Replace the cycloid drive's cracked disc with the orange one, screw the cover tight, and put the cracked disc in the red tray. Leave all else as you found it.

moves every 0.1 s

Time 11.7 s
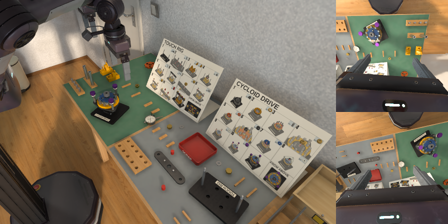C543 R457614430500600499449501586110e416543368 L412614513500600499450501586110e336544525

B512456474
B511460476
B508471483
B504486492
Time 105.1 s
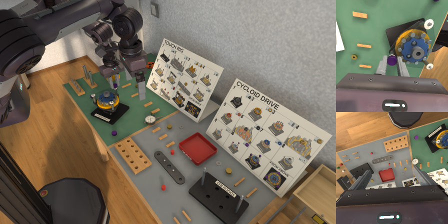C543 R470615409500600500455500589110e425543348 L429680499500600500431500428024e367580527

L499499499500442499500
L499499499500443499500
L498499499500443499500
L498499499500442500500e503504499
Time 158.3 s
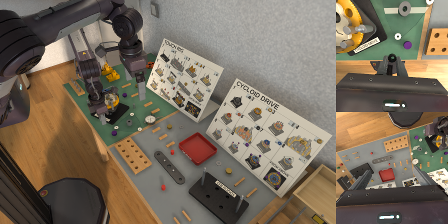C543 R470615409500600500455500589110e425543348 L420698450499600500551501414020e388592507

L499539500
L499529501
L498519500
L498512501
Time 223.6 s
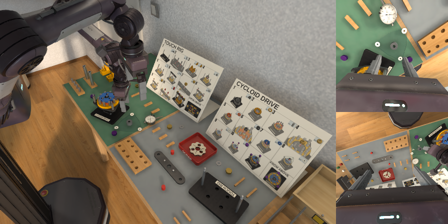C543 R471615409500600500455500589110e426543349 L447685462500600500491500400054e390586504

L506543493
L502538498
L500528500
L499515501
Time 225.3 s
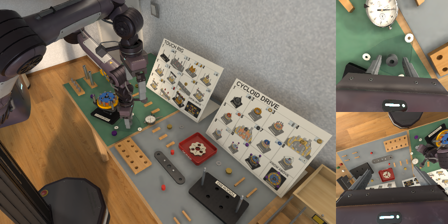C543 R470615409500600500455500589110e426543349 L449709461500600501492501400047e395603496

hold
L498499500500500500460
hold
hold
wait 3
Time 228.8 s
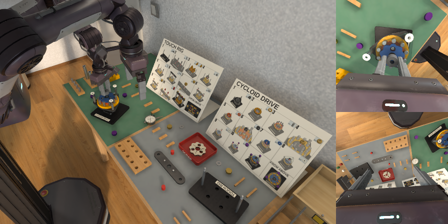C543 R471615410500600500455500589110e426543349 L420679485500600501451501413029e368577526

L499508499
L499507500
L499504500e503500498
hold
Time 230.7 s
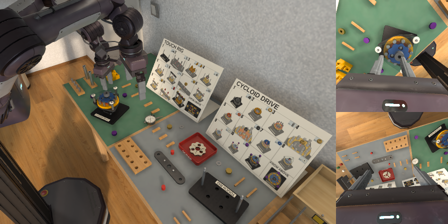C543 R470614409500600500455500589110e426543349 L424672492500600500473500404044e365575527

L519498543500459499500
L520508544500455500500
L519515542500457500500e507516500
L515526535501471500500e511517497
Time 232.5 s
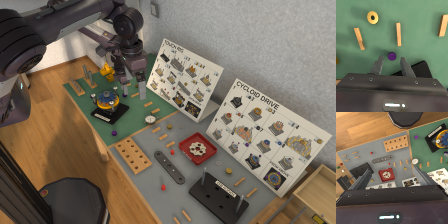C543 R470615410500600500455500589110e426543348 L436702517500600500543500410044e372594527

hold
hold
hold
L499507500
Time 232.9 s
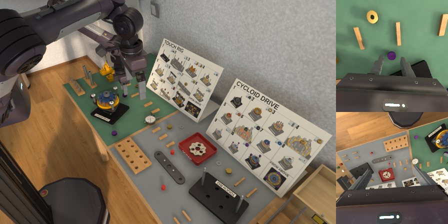C543 R470615410500600500455500589110e426543348 L436702517500600500543500410044e372594527

L499514500
L499516500
L499514500
L498509500
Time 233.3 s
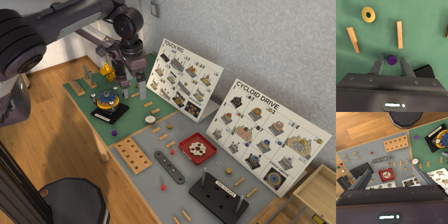C543 R470615410500600500455500589110e426543348 L436709517500600500543500410044e373598526

L499502500
hold
L499499499500500500460
L499499499500499500460
L499499499500499500460
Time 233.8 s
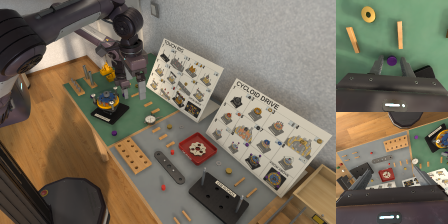C543 R470615410500600500455500589110e426543348 L436710517500600500544500410044e373599525

L499499500500500500500
L499499500500500500460
hold
hold
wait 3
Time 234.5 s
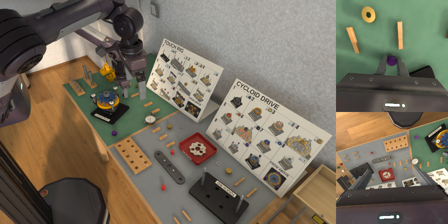C543 R470615410500600500455500589110e426543348 L436710517500600500544500410024e373599525

L498486499
L498470499
L499457500
L498451499
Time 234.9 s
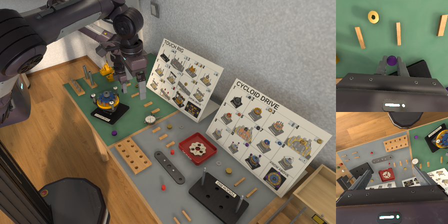C543 R470615410500600500455500589110e426543348 L436698517500600500544500410024e370593528

L497449496e494472501
L496452493
L495463491500497500500
L494475490500490500500
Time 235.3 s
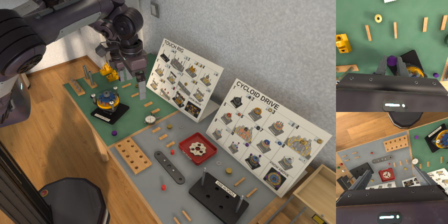C543 R470615410500600500455500589110e426543349 L435679514501600500546500411024e366582529

L495485491500473501500
L496491492500456500500e501499499
L497494493500448500500e501499499
L496493493500447500500e502494497
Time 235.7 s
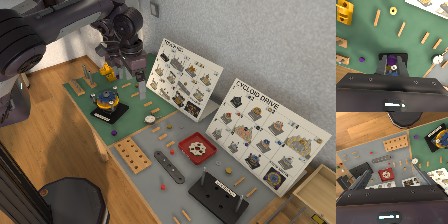C543 R470615410500600500455500589110e426543349 L433674511500600501582500442024e365581529

L495494492500446500500e502497498
L496494492500446500500e502497498
L496496492499447500500e501498499
L496496492500447499500e501495498
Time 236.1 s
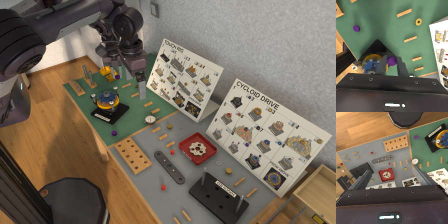C543 R470614410500600500455500589110e426543349 L432671507500600500595500530024e365579529

L495497491500446500500e502498498
L495497491500446500500e503497497
L495498491500446500500e503500498
L495498491500446500500e502497498
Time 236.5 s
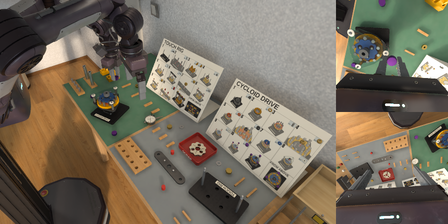C543 R470615410500600500455500589110e426543349 L430670504500600501543499590024e364578529

L495499491500446500500e501498499
L495499491500448499500e501505501
L496503492500455500500e502510502
L496507493499465500500e503511501
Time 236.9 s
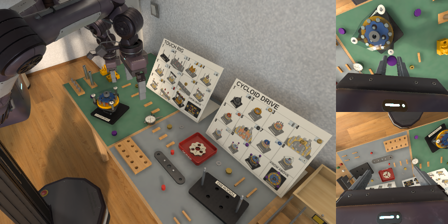C543 R470614410500600500455500589110e426543349 L428671500500600501469499595024e365579529

L497512496500480500500
L498514499500493500500
L499509499
L499503500500500499500
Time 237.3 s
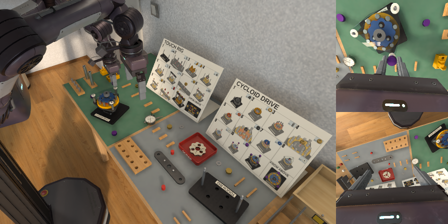C543 R470615410500600500455500589110e426543349 L428676499500600500452500588024e365582529

hold
hold
L499503500
L499507500
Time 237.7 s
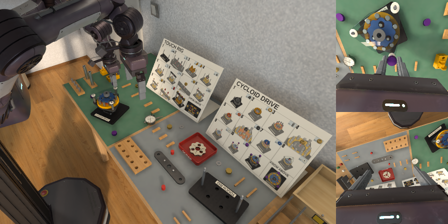C543 R470614410500600500455500589110e426543349 L428677499500600500452500588024e365583530

L499507500
L499505500
L498503500
hold
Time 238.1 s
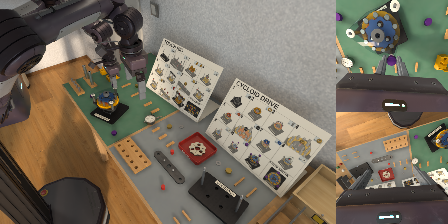C543 R470615410500600500455500589110e426543349 L428679499500600500452500588024e365584530

hold
hold
L499501500500525500500
L499501501500550500500e504489495
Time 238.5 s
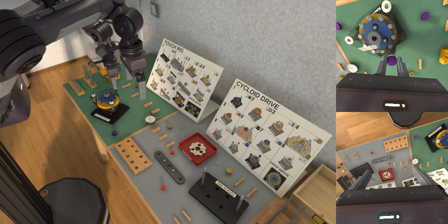C543 R470614410500600500455500589110e426543349 L428679499500600500476500597024e366584530

L499501500500558500500
L499501500500559500500
L499501500500559500500e505489493
L499501500500560500500
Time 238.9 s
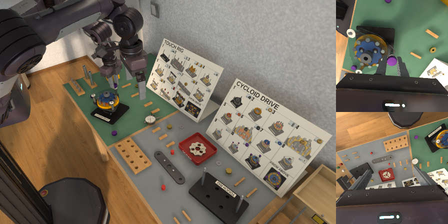C543 R470615410500600500455500589110e426544349 L428679500500600500560500580024e366578528

L499501500500559500500
L499501499501559500500e504495496
L499501499501560500500e504501498
L499501499500560500500
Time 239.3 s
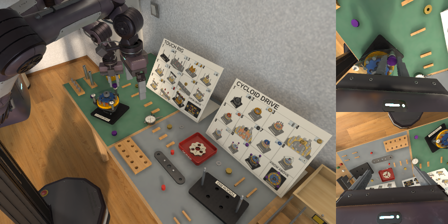C543 R470615410500600500455500589110e426543349 L428679500500600500600500503024e367575526

L499501499500559500500e503501498
L498501499500560500500e503501498
L498501499500559500500e502504500
L498501499500559500500
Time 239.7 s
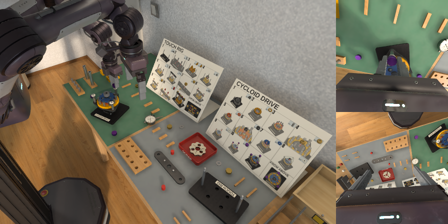C543 R471615410500600500455500589110e426543349 L429679500500600500565500424024e367575526

L498501499500559500500e503501498
L497501499500559501500e504503498
L497501499500560501500e503505500
L497501499500560500500
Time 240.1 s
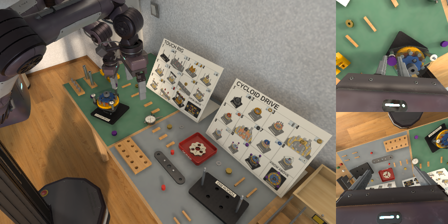C543 R471614409500600500455500589110e426543349 L429679499500600500481500402024e368575526

L497501499500559500500e502502499
L497501500500559500500e503502498
L497501500500560500500e503501498
L497501500501559500500e503503499
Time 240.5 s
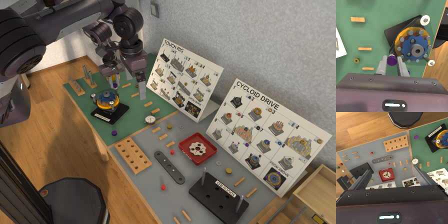C543 R470614409500600500455500589110e426543349 L429679499500600500411500454024e368574526

L497501500501559500500e503503499
L497501501500555500515
L498501501500535500507
hold
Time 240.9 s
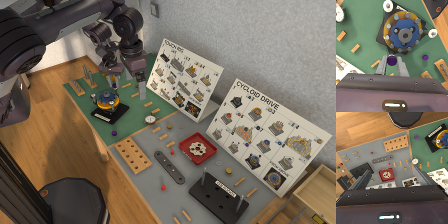C543 R470615409500600500455500589110e426543349 L428680499500600500401500516024e368573525

L498501501500502500500
hold
hold
hold
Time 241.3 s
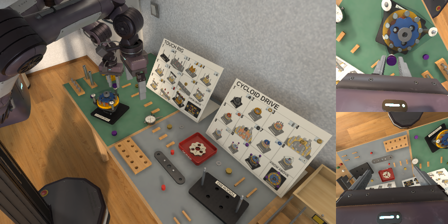C543 R470615410500600500455500589110e426543349 L428680499500600500401500516031e368574525

hold
L499498499501476500500
L499499499501451500500
L499500500500442500500
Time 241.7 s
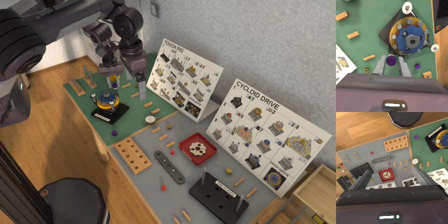C543 R470614409500600500455500589110e426543349 L428680499500600500405500469031e367576526

L500500501500441500500
L500499500500441500500
L499499500500441499500e499510503
L499499500500441499500
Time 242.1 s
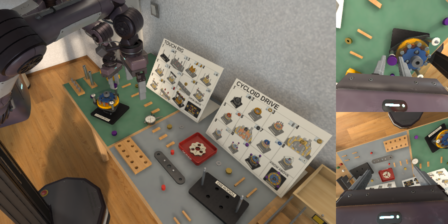C543 R470615410500600500455500589110e426543349 L428680500500600500465500406031e366582529

L499499500500442500500
L499500500500442500500e502505500
L499500500500441500500e502501499
L499499499500441500500e503500498
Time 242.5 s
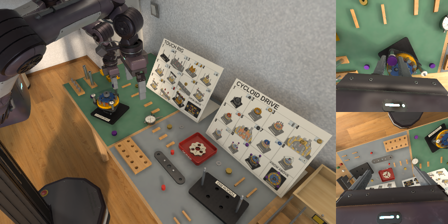C543 R470615410500600500455500589110e426543349 L429680500500600500552500414031e366584529

L498500500500442500500e502501499
L498499500500442500500e502501499
L498500500500441500500e501499499
L498499500501441500500
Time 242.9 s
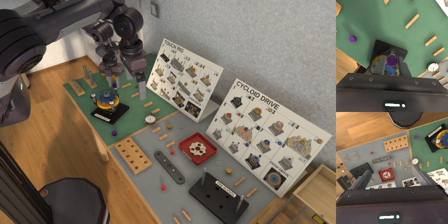C543 R470615410500600500455500589110e426543349 L428680500500600500599500487031e366584530

L498499499501442500500e502501499
L499500499500441500500
L499499500500441500500e503499498
L498500500500442500500e501497499
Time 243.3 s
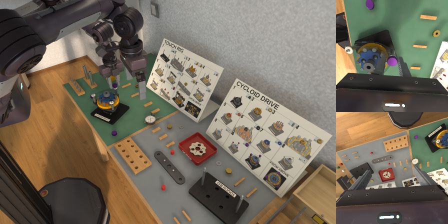C543 R470614410500600500455500589110e426543349 L428680500500600500573500569031e366585530

L499499499500442499500e502497498
L499499499500441500500e502502499
L499499500500441500500e502501499
L498500499500441500500e502501499
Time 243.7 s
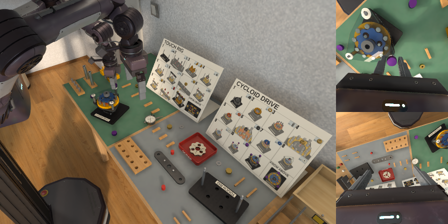C543 R470614410500600500455500589110e426543349 L428680500500600500491500600031e366584530

L499499499500446500469
L499499499500467500500
L499500500500488500500
hold
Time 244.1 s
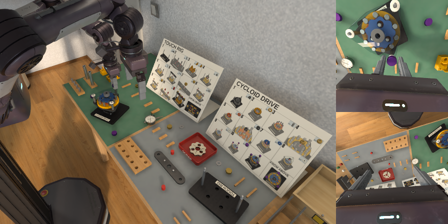C543 R470615410500600500455500589110e426543349 L428680499500600500452500588026e366586530

hold
L498499500
hold
hold
L498499500500525500500e503494497
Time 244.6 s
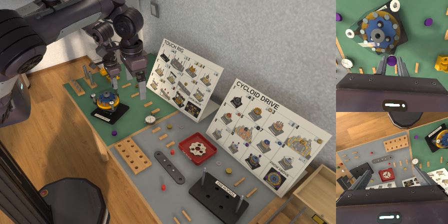C543 R471615410500600500455500589110e426543349 L428680499500600500456500590024e366586530

L498499500500550500500
L498499500500558500500e504489495
L499499500500559500500
L499499500500559500500e504487494
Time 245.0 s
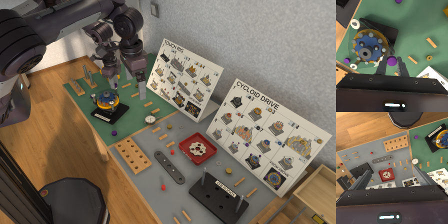C543 R470615410500600500455500589110e426543348 L428680500500600500542500591024e366581529

L499499500500559500500
L499499500500559500500
L499499500500558500500
L499499499500558500500
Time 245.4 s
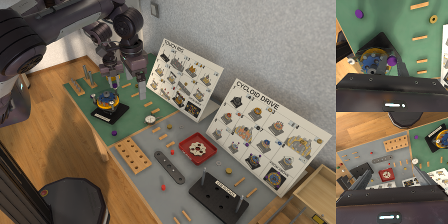C543 R470615410500600500455500589110e426543349 L428680500500600500597500524024e367576527

L499499499500559500500e504497496
L498499499500559500500e503501498
L498499499500558501500e502504500
L498499499500558501500
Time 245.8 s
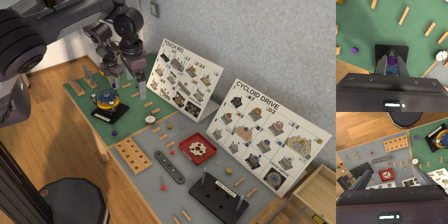C543 R471615410500600500455500589110e426543349 L429680500500600500580500440024e367575526

L498499499500559500500e503501498
L498499499500559500500
L498499499500558501500e504505499
L498499499500559500500
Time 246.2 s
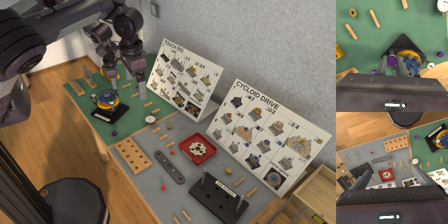C543 R471615410500600500455500589110e426543348 L429680500500600500514500401024e368575526

L498499499500559500500e502503500
L497499499500558500500
L497499500500558500500e502502499
L497499500500559500500e502503499
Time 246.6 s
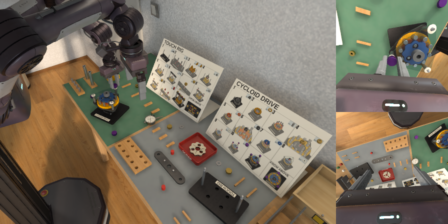C543 R471615409500600500455500589110e426543348 L429680499500600500423500436024e368575526

L497499500500558500500e503502498
L497499500501558500500
L497499500501554500515
L498499500500534500506
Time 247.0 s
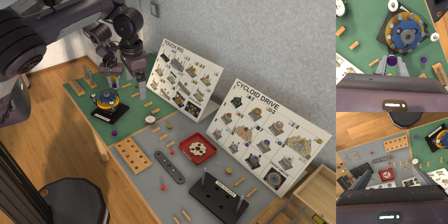C543 R471615410500600500455500589110e426543348 L428680499500600500401500512024e368573525

L498499500500512500500
hold
hold
hold
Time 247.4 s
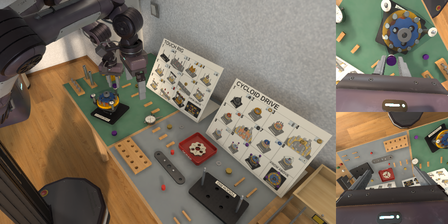C543 R470614410500600500455500589110e426543349 L428680499500600500401500516030e368572524

hold
hold
hold
L499499500500475500500
L499499500500450500500
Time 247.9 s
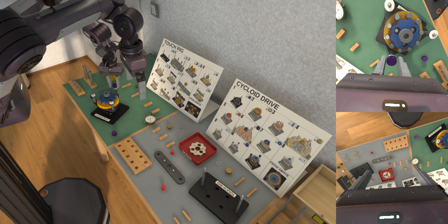C543 R470615409500600500455500589110e426543349 L428680499500600500400500501030e368573525

L499500500500442500500
L499500500500442500500
L499499500500442500500
L499499500500442500500e500510503
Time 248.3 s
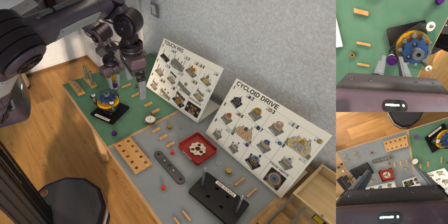C543 R470615410500600500455500589110e426543349 L428680499500600500436499423030e367580528

L499499500501441500500
L499499500501441500500
L499500500500441500500
L499500500500442500500e501503500
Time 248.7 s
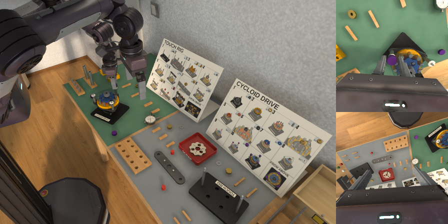C543 R470615409500600500455500589110e426543349 L428680499500600500520500402030e366585530

L499500500500442500500
L499499500500441499500e502498498
L498499500500441500500
L499498500500442500500e503499498
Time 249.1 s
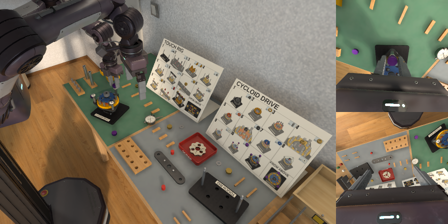C543 R470615410500600500455500589110e426543349 L428680500500600500589500455030e366585530

L498500500500442500500e503499498
L499499500501441500500e502501499
L498500500500441500500e503501498
L499499499500442500500
